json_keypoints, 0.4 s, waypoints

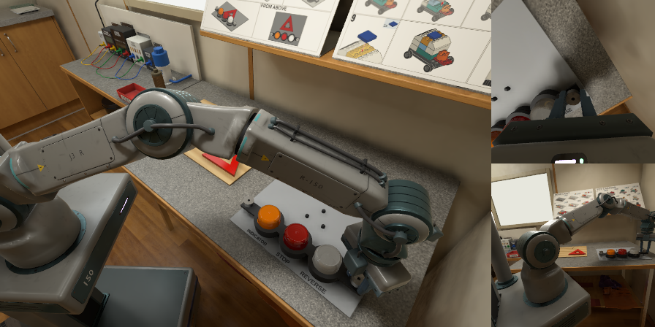R 743 -67 831, -1 0 -100, 33 -94 0, 25. Base. Camera 558 -289 1355, -7 73 -68, 100 5 -5
{"arm": {"points": [743.9, -67.3, 951.3, 735.8, -45.9, 831.3, 750.6, -88.8, 831.2]}, "base": [0.0, 0.0, 0.000]}

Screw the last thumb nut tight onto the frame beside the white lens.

{"arm": {"points": [742.6, -68.7, 952.3, 731.9, -42.8, 832.4, 752.6, -94.1, 832.2]}, "base": [0.1, 0.0, 0.000]}
